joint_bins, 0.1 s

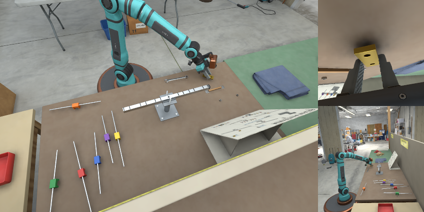R joints -44 -1 116 -3 20 4, 577 486 25, 51 47 -72, -67 74 0, 27. Camera 1066 -164 788, -46 25 -85, 44 90 3

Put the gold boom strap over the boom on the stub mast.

128 127 125 128 131 128 40
